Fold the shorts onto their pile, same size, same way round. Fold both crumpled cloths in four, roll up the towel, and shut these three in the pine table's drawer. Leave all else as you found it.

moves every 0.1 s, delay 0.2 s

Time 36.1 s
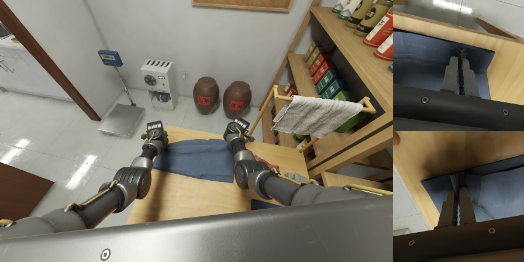C555 R552703365500600501477501403005e545629294 L443703360500600500523500597005e441626286 E494554

hold
R500500500500500500510 L499501500500500500510
R500500500500500500503 L499501500500500500503
R500500500500500500515 L499501500500500500516
R500499500 L499500500
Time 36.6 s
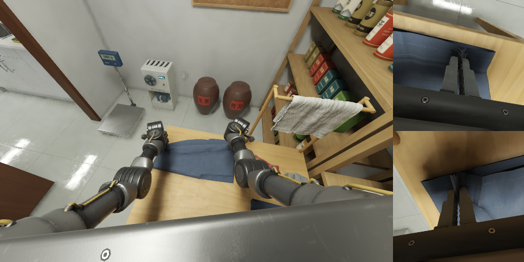C554 R552703366500600500477500403013e545628295 L443703360500600500523500597005e441626286 E494554

R501497501500500500522 L499498501500500500529
R501493503 L500493503
R502488506500500500537 L501487506500500500514
R502480508 L502480507
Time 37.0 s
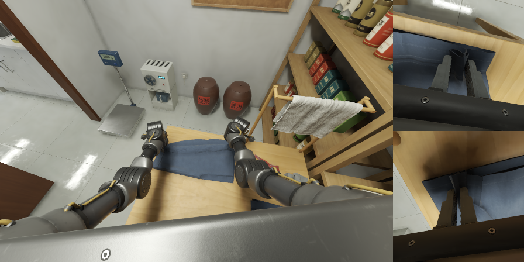C555 R552702365499600500477500403007e546628295 L443703360500600500523500597031e441626286 E494554

R502473507 L502474507
R501471504 L501471505
R500472499 L499471501
R499473495 L497473498
